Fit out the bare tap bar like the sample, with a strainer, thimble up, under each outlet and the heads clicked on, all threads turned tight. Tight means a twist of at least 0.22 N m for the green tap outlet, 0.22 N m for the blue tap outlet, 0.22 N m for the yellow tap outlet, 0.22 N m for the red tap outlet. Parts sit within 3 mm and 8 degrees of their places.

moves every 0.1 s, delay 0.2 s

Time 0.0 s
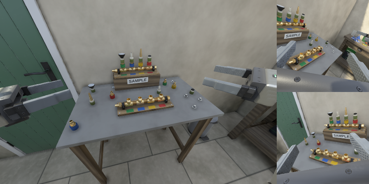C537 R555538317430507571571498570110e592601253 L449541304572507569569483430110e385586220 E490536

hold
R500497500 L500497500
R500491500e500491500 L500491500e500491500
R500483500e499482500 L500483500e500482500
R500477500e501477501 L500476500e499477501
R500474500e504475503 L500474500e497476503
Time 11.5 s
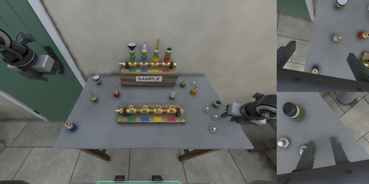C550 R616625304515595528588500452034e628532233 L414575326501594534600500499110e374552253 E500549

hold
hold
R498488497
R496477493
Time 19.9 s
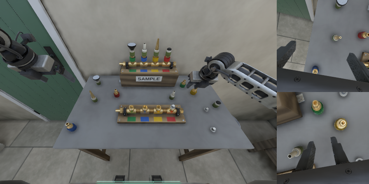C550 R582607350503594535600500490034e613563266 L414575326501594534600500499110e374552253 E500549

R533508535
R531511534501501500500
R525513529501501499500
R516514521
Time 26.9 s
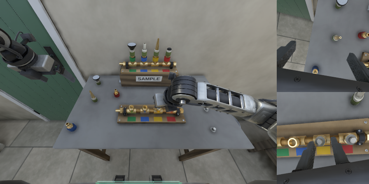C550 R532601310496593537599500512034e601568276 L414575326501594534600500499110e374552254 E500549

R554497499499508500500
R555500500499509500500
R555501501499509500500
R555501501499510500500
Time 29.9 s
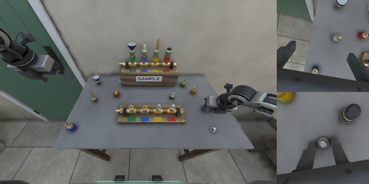C550 R597625319508595531597500475019e626549242 L414575326501594534600500499110e374552254 E500549

hold
R500492500
R500478500
R497464500500498500500
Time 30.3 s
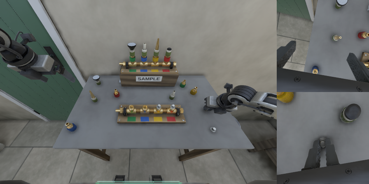C550 R597623318508595531597500475012e626548242 L414575326501594534600500499110e374552253 E500549

R490454498500496500500
R478456496500494500500
R463466494500492500500e499498508
R452479492500491500500
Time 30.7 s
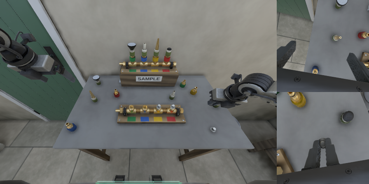C550 R590605317506594532598500481012e627543240 L414575326500594534600500499110e374552254 E500549

R446488491500490500500
R444493490500490500500
R444494490500489500500
R445495490500489500500
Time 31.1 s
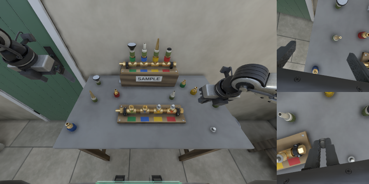C550 R570600314502594533600500494012e624549250 L414575326500594534600500499110e374552254 E500549

R445495490500489500500
R444494490499489500500e470521542
R444494490499489500500
R444494490500490500500
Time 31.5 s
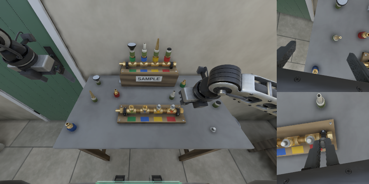C550 R543597309496595532599500513012e614560266 L414575326500594534600500499110e374552254 E500549

R444495489500491501500
R446499493500491501500e457502537
R449506497500492500500e458499532
R459513502500494500500e466504519
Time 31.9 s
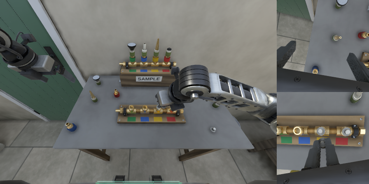C550 R522595306492594532597500525012e595565284 L414575326500594534600500499110e374552254 E500549

R475518506
R489516507
hold
hold
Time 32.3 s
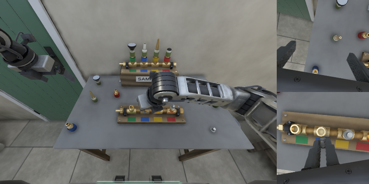C550 R509602308491595531595499530012e585567289 L414576326501594534600500499110e374552253 E500549

R500500500
hold
R499501503
R497504509
R496506512
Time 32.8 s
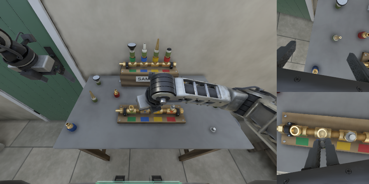C550 R509603308490594531595500530012e584567289 L414576326501594534600500499110e374552253 E500549

R497506510
R498506506
R499507502
R499507500
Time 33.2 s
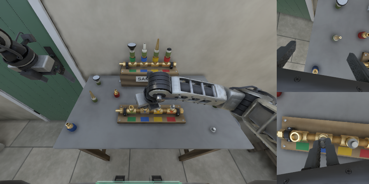C550 R508605313490594531595500530012e583568289 L414576326501594534600500499110e374552253 E500549

R500506500
R500504500
hold
hold
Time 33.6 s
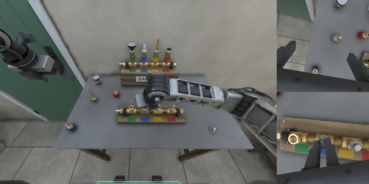C550 R508608313490594531595500530012e584569289 L414576326501594534600500499110e374552253 E500549

hold
R500500500500500500522
hold
hold
hold
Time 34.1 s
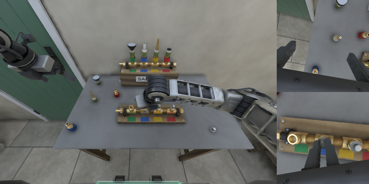C550 R507608313490594531595500530034e584569289 L414576326501594534600500499110e374552253 E500549

R502493498
R506481493
R517476487500501500500
R533479483500504500500
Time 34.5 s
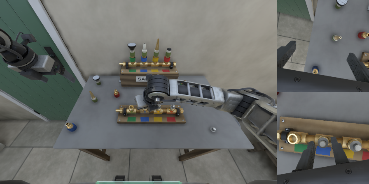C550 R508606312490594531595500530034e584568289 L414576326501594534600500499110e374552253 E500549

R545489483499508500500
R551502486499509500500
R553510490499510500500
R554513493500510499500
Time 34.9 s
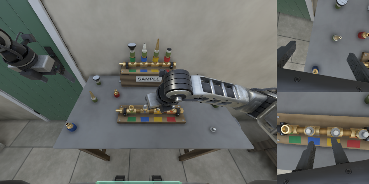C550 R526599304493595532598500521034e600564280 L414576326501594534600500499110e374552253 E500549

R554513496500510499500
R555513498499510500500
R555513496499510500500
R554512493500510500500
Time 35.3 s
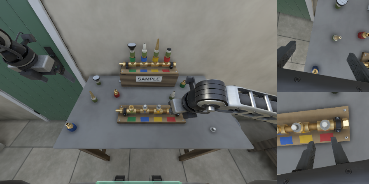C550 R550605302498595532600500506034e618557259 L414576326501594534600500499110e374552253 E500549

R553511488500509500500
R552511483500509500500
R550512479499509499500
R548512477499508499500
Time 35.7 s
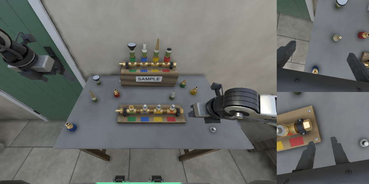C550 R573610297502595531600501492034e628540237 L414576326501594534600500499110e374552253 E500549

R540510478500505500500
R529507482500503500500e497475476
R518505489
hold
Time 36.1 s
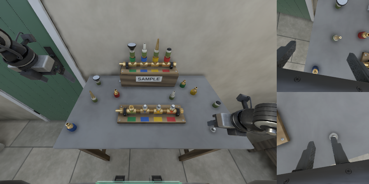C550 R589614288505595531599500484034e628525224 L414576326501594534600500499110e374552254 E500549

hold
hold
R500508502
R501516505
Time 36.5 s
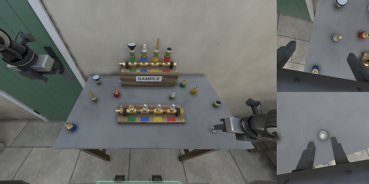C550 R592615287505595530599500483034e627524222 L414575326501594534600500499110e374552254 E500549

R501520506
R502520506
R501516505
R501511504
